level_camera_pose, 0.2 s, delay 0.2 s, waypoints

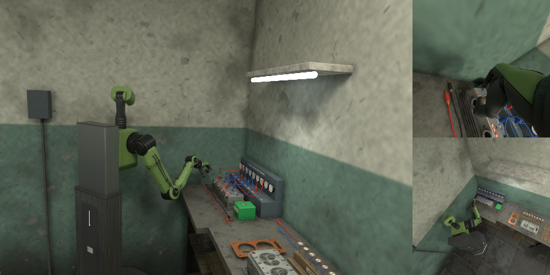R 38 593 1901, 44 88 18, 43 -38 82, 14, tips 17 27 106, 18 68 107, 7 43 74, -10 40 66. Base. Camera 1513, 1 16 99, 100 -5 0
R510648725544588518543462582014t500500500i500500500m500500500r500500500 B500500500

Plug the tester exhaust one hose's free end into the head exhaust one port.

R518647729569572507509481598015
